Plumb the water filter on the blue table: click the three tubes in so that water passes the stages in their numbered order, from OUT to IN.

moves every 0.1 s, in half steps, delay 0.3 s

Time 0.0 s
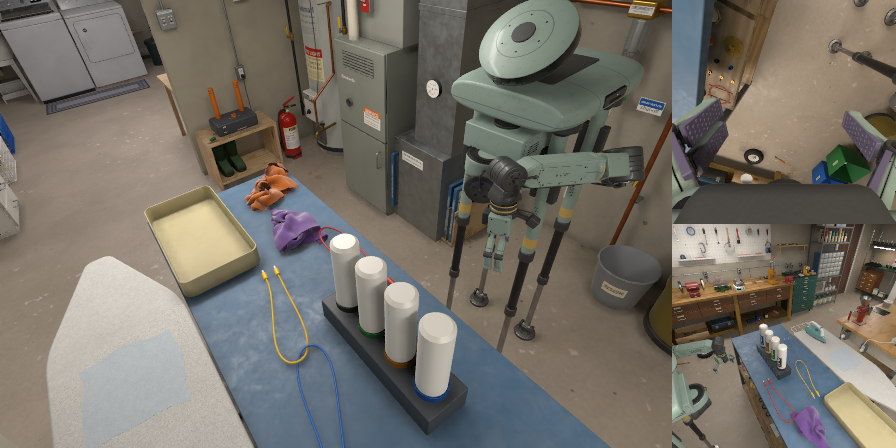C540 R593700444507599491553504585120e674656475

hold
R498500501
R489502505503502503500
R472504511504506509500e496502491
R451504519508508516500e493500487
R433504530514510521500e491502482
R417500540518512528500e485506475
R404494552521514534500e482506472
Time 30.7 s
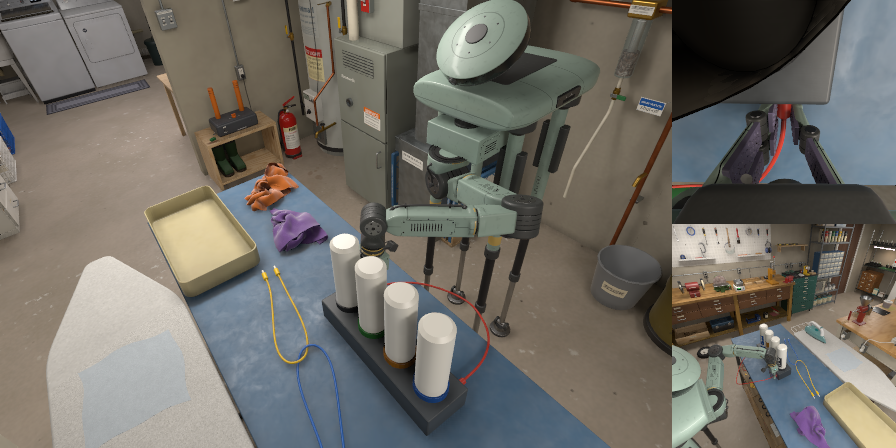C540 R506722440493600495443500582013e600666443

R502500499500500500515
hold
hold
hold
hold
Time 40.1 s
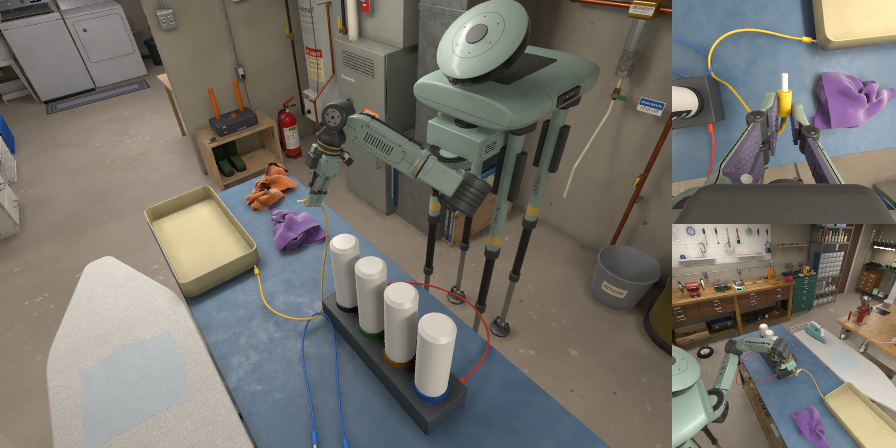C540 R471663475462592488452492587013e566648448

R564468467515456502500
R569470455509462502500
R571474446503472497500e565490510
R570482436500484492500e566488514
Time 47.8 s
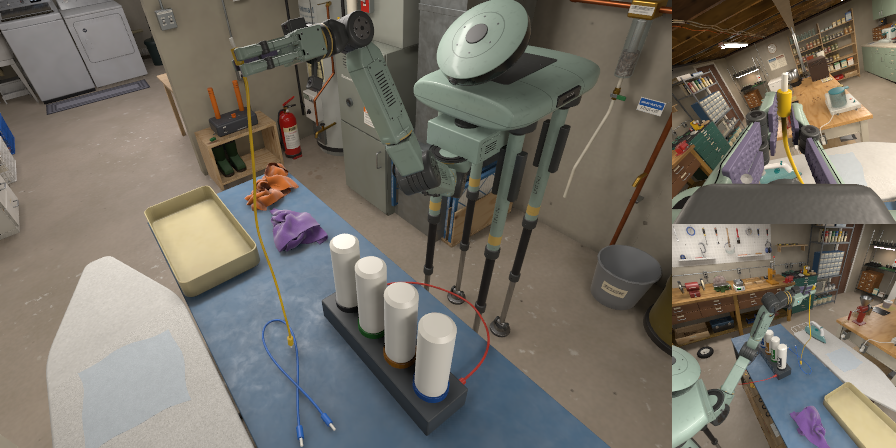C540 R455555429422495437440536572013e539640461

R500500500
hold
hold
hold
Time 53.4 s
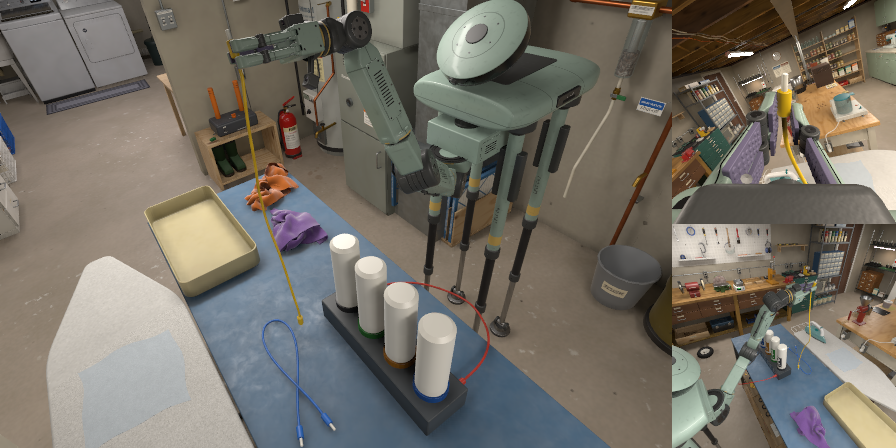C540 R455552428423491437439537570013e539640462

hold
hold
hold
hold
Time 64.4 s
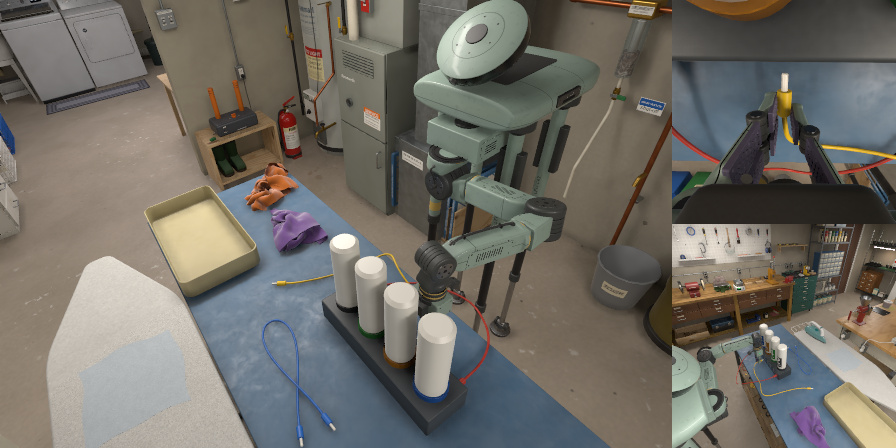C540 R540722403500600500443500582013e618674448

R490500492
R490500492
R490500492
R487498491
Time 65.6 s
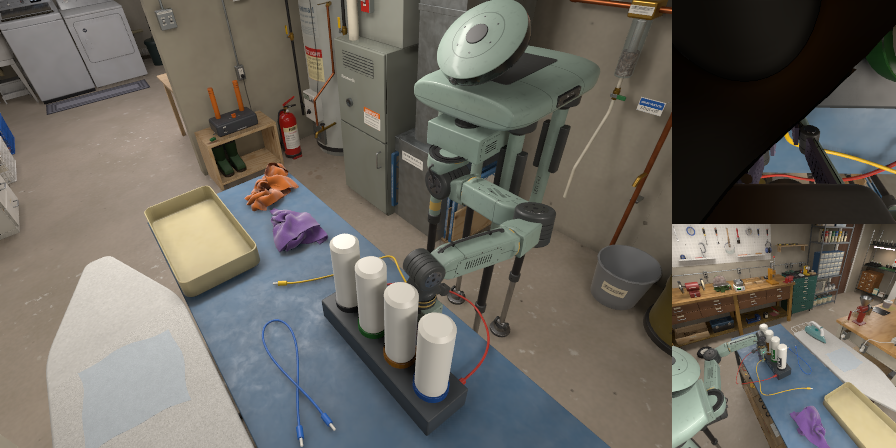C540 R534722399501600502442500582013e610675444

R502498501e510494506
R503498503
hold
hold
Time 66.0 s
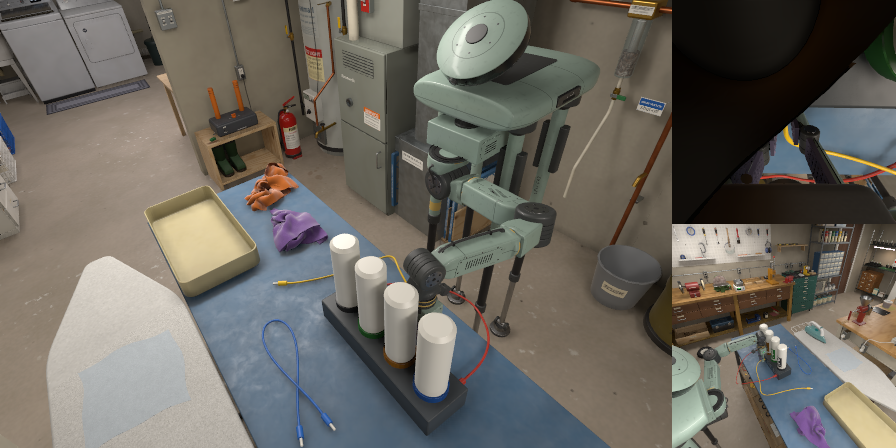C540 R534722399500600501442500582013e610675444

R500500500
R500500500500500500500
hold
hold
R502500501500500500515
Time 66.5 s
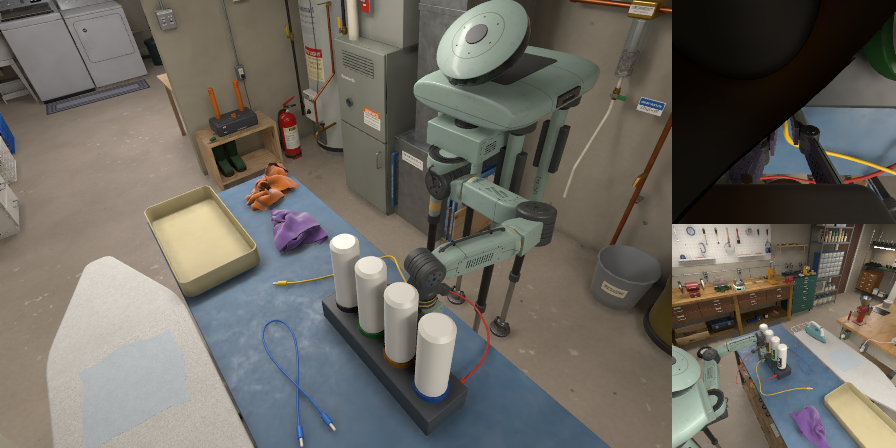C540 R534722399500600500442500582013e611674445

hold
hold
hold
hold
hold
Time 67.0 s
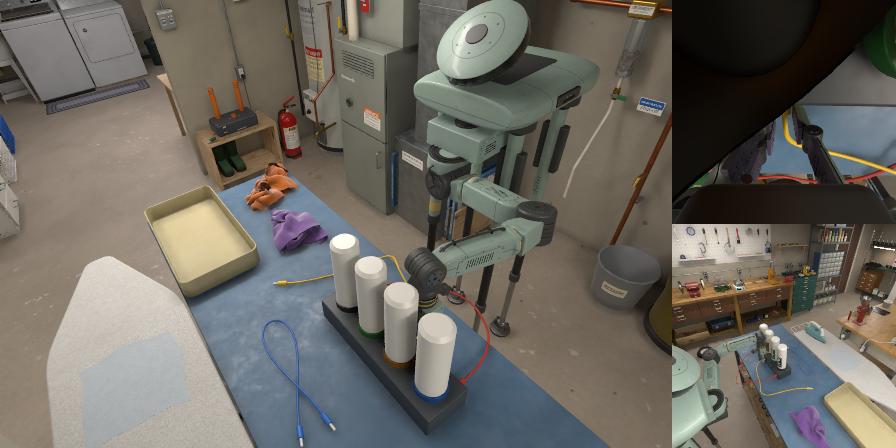C540 R534722399500600500442500582022e611674445

R500496500
R505488505
R513478511
R521462517
R523450531498502501522
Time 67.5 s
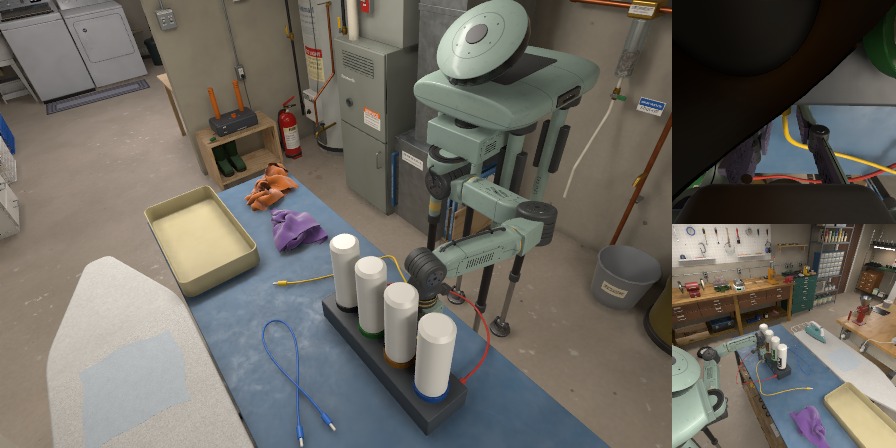C540 R534722399500600500442500582028e611674445

R515446558494506502500e536468528
R509448582488508503500e546466535
R499454599479510508500e552474540
R487458609472512511500e550478543
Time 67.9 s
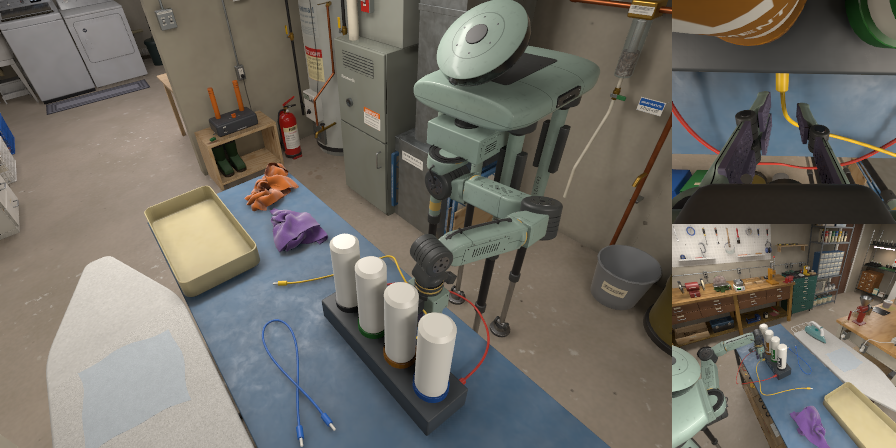C540 R538714404500600499443500582030e615671448

R470466607469512514500e536482534
R453474605471514516500e518482520
R441486600477516516500e494486502
R433494600487518514500e474486486
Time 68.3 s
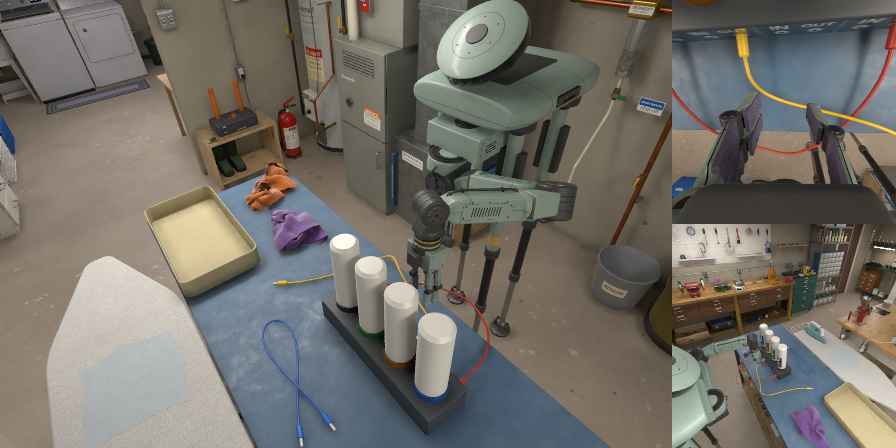C540 R538704424494598484449511585050e626665456

R424498603497520511500e452482473
R421500599504520509500e436476469
R415500595508520508500e413498451
R406500583508522506500e392508443
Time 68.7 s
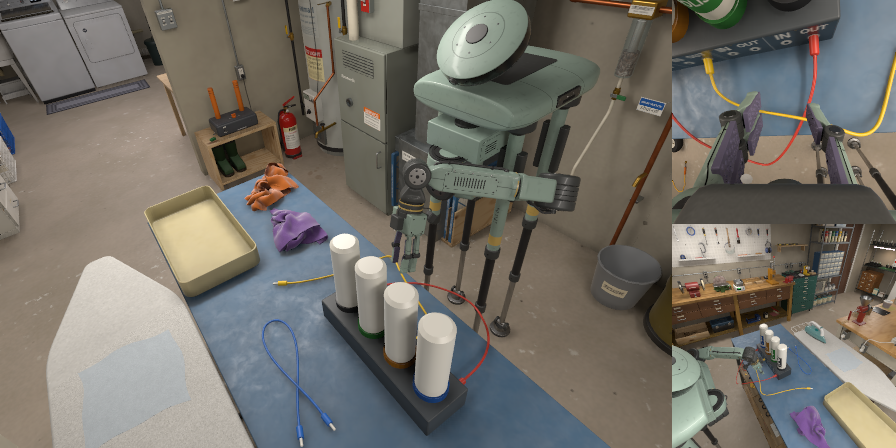C540 R526700447480592467457522587050e626661458

R393502565508522506500e383500454
R386500544505520505500e373514457
R380498517502518501500e369522464
R377504495505518495500e375510481
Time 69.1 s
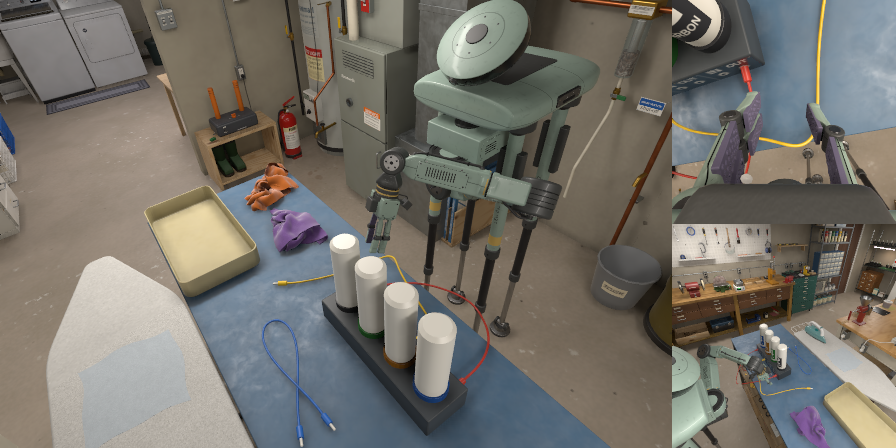C540 R507700467471592474469517594050e607658448

R378510478510516483500e375502496
R388518467512514476500e373508504
R391528464513514472500e367514514
R395538463515514469500e365520523
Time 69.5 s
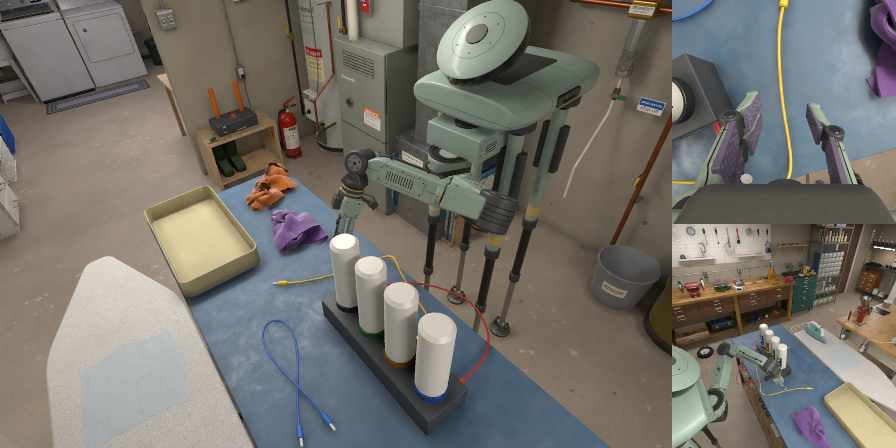C540 R482700471469593481483514598050e579660442

R405544467511512472500e376524531
R420542471509508481500e399516535
R433536474505506488500e424514532
R449530480501504496500e448512524
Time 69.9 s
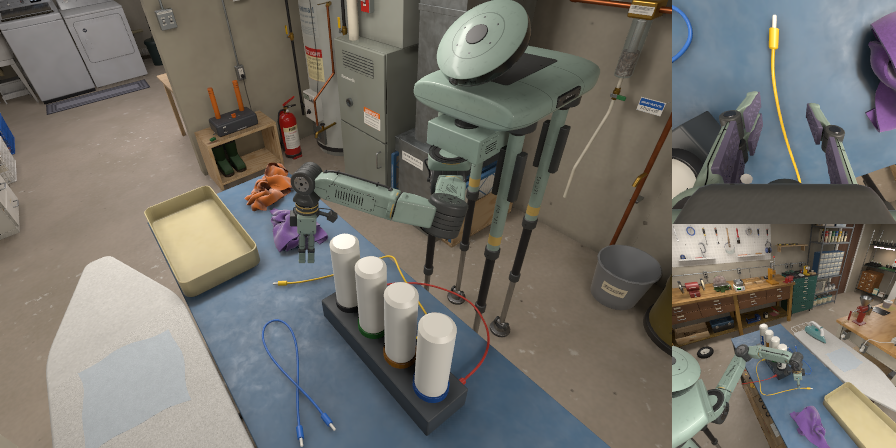C540 R458706464489599495496505600050e550663445

R468522488
R483512492
hold
R499502496
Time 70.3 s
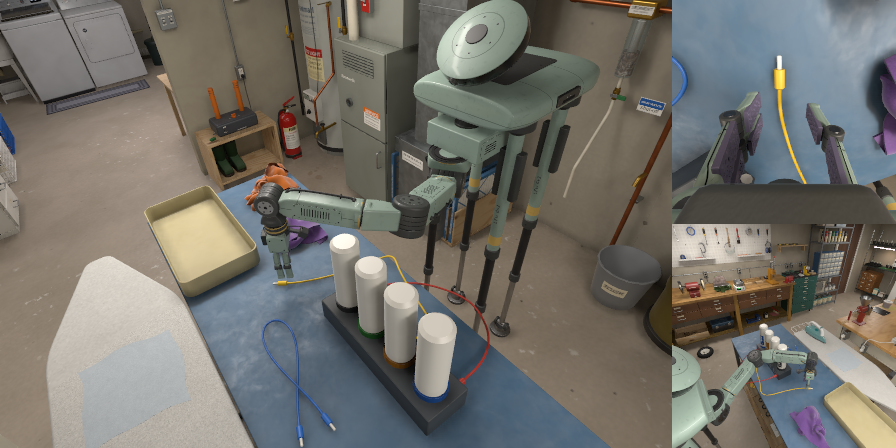C540 R443713460501600501501499600050e532666451

R499500498500500500500
hold
hold
R499508498500500500478
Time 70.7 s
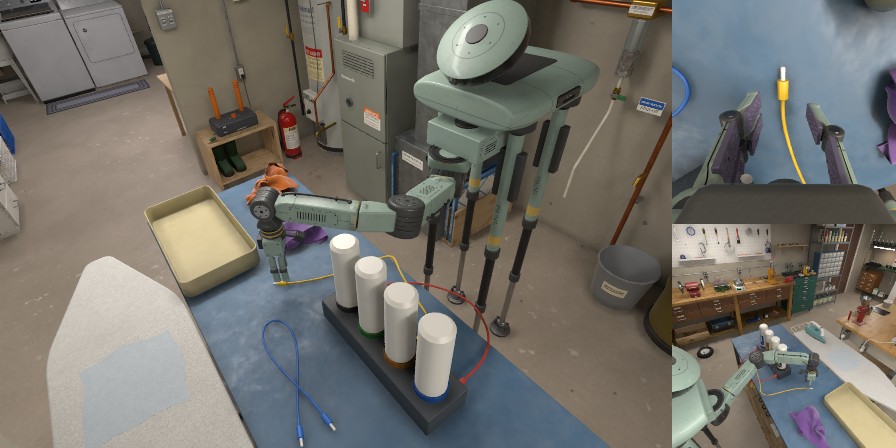C540 R441715459500600500501500600050e530667452

R499516498
R502526499
R502534501
R502538499
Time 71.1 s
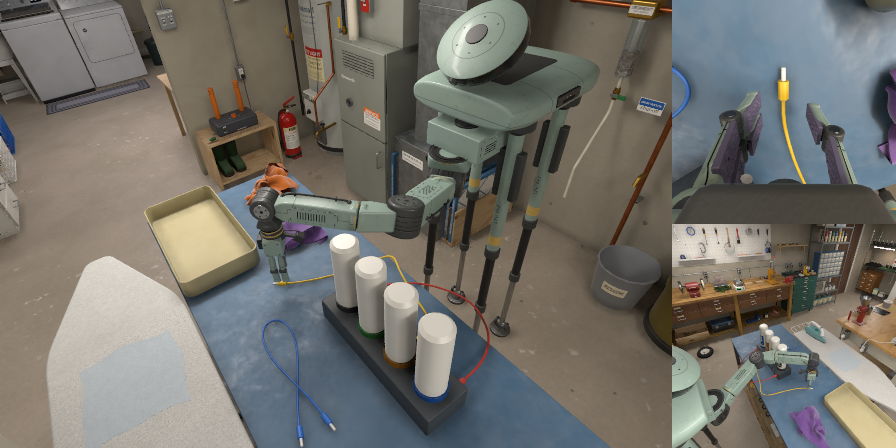C540 R441716458500600500501500600050e530668452

R500534500498500501500
R500526500
R500520500
R500514500e504500499
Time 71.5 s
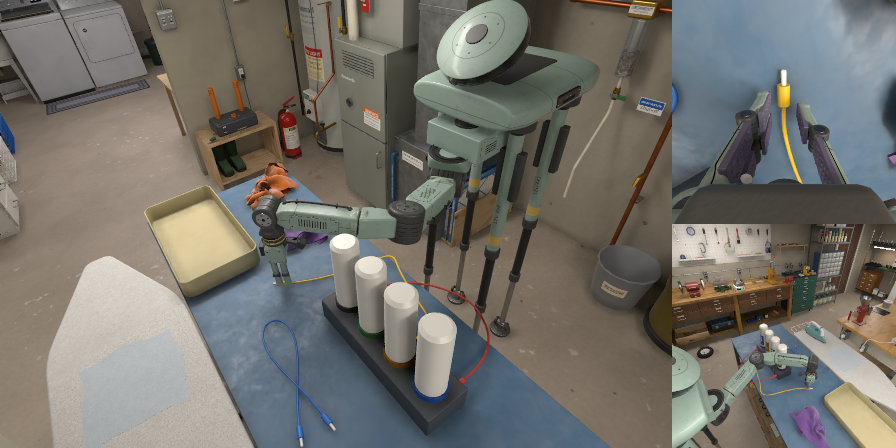C540 R441723458500600500501500600028e530671450

R500508500
R500502500
R500502500
R500502500500500500472
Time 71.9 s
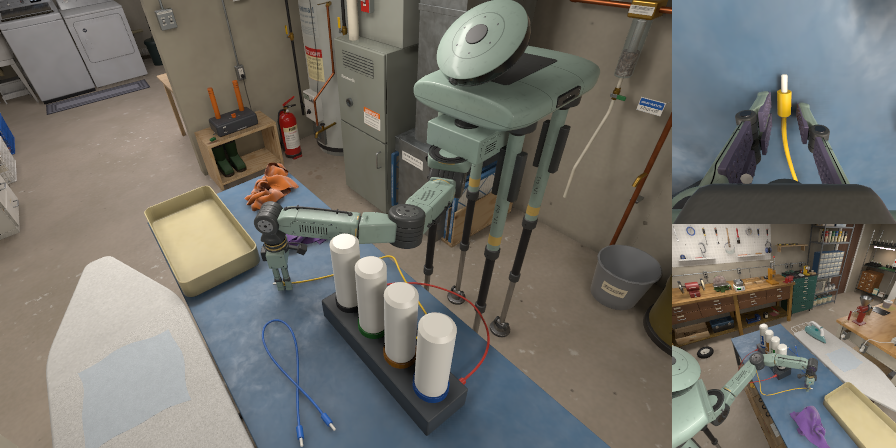C540 R441727458500600500501500600028e531673450

hold
hold
hold
hold
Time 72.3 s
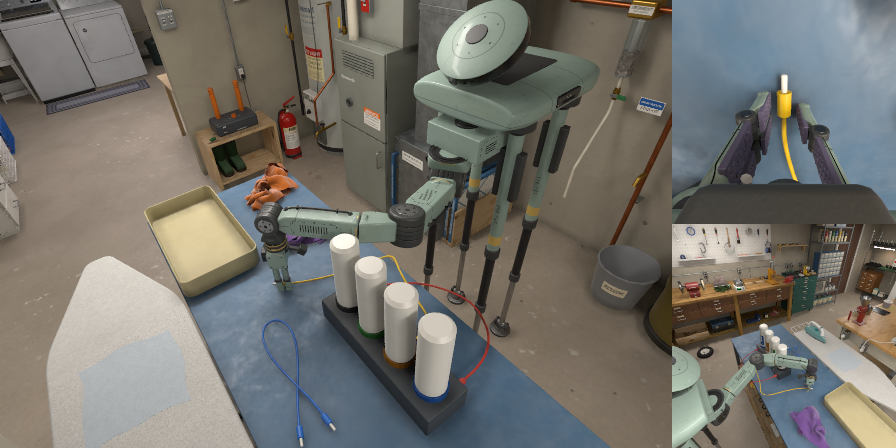C540 R441727458500600500501500600028e531673450

hold
hold
hold
hold
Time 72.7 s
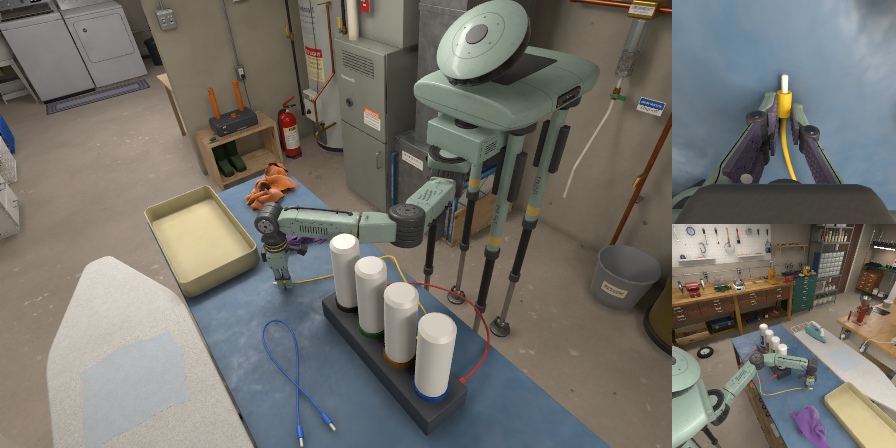C540 R441728458500600500501500600013e531673450

hold
R500492500
R500482500
R500470500
R500464500
R500472500
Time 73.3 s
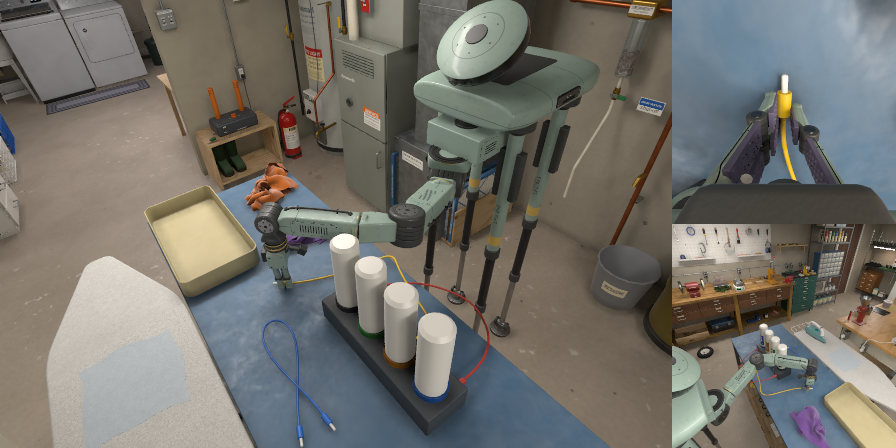C540 R441727458500600499501501600013e531673450

R500486500
hold
hold
R507500502
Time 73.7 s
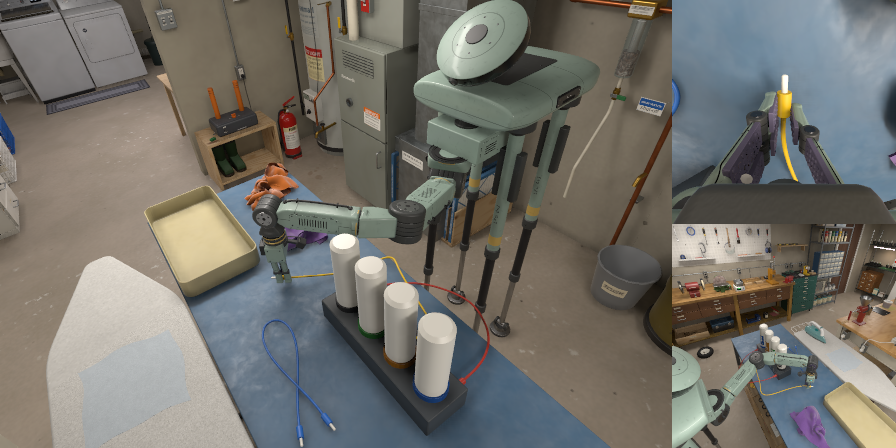C540 R441721458500600499501501600013e531670451

R516500504501498502500
R529494507499498504500
R542490510496500509500e556486475
R555480512492498517500e581474470
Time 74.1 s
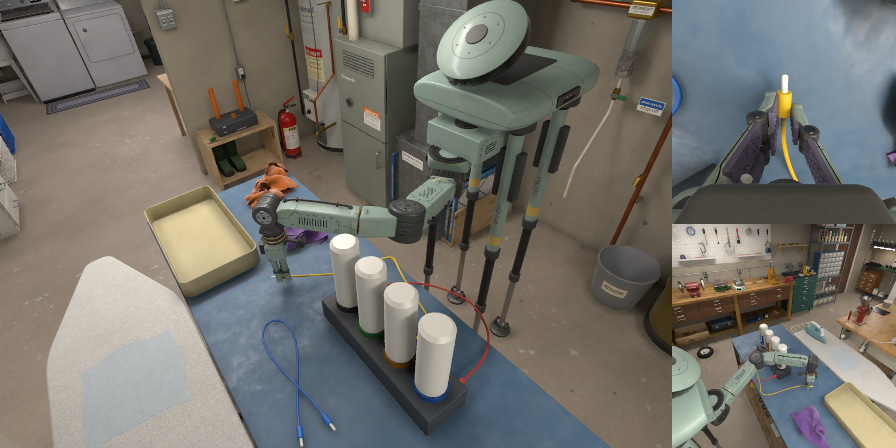C540 R442720459500600499501501600013e531670451

R564470514490494523500e598472470
R572462514489490528500e609472475
R578460513489486528500e615474482
R582464512492484523500e607480491
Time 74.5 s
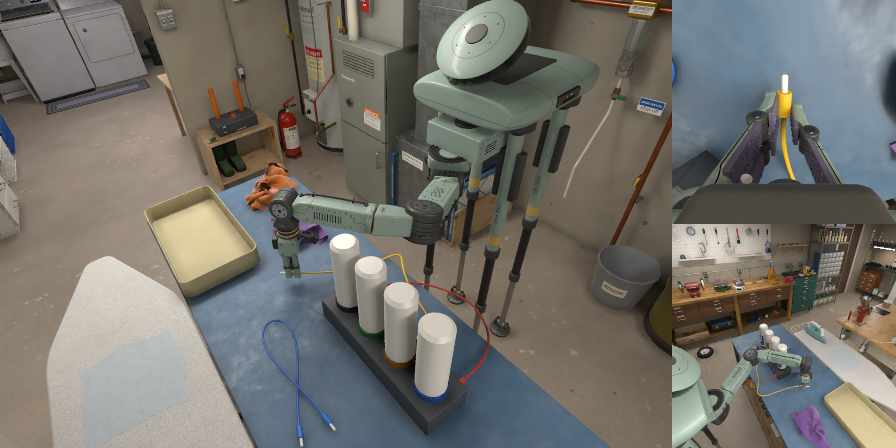C540 R450718461492600495500505600013e543667445

R588470512494480516500e603480498
R593482509500478508500e594488502
R597494506505476503500e590496505
R597500497506476498500e589500508
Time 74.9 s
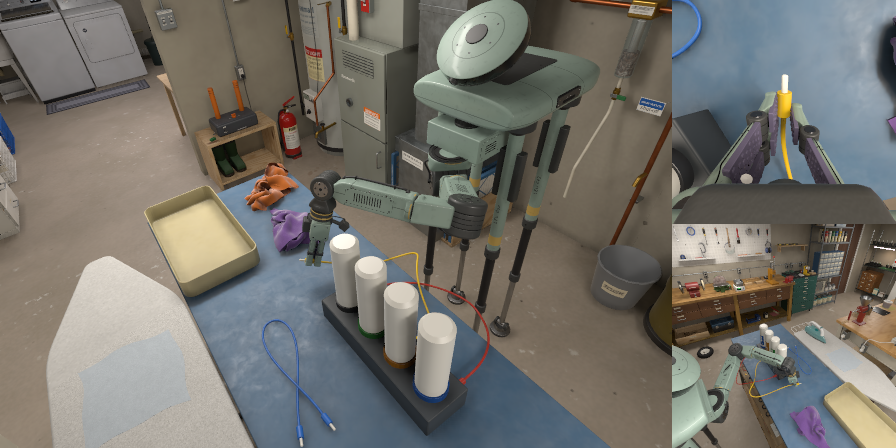C540 R467710464473595485488513598013e568661441

R597502491505474497500e586502513
R591506476507476494500e583508516
R587512461510476489500
R573524448514478482500
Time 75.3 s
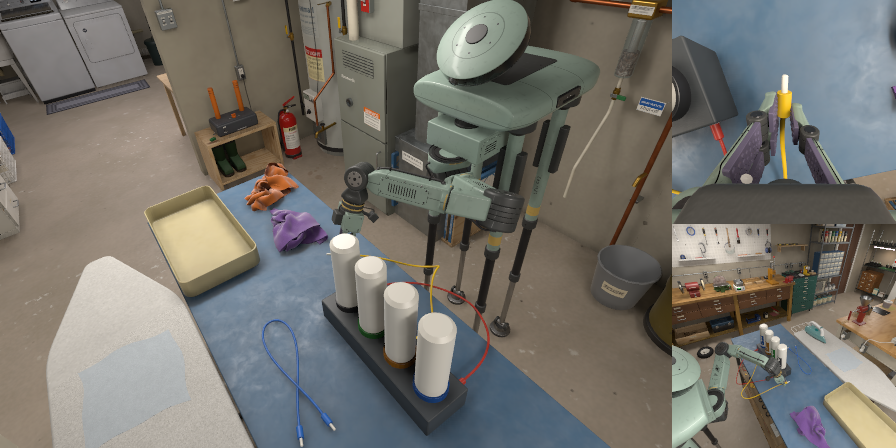C540 R488708465471594480471511595013e589660443

R560536443519480478500
R551542441521482478500e521520501
R543542441518486481500e515516500
R533534444515488486500
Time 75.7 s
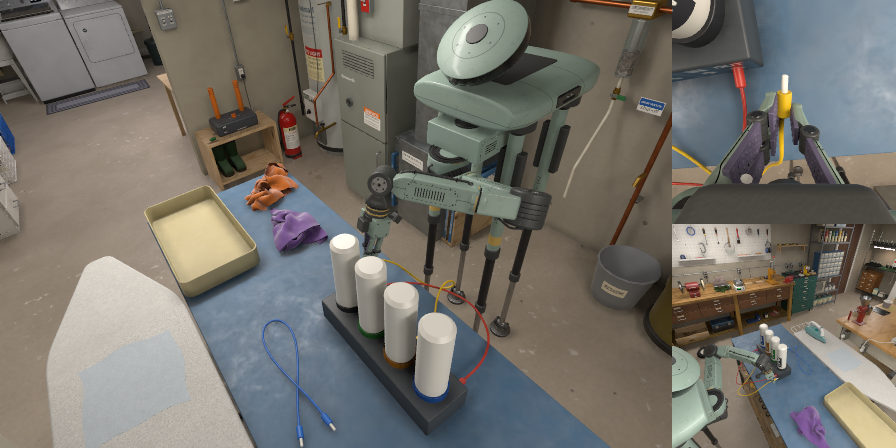C540 R507710457481597483455507589013e605663446

R524526448512490489500
R513518455509494494500
R503510464503498497500
R500504475501500498500
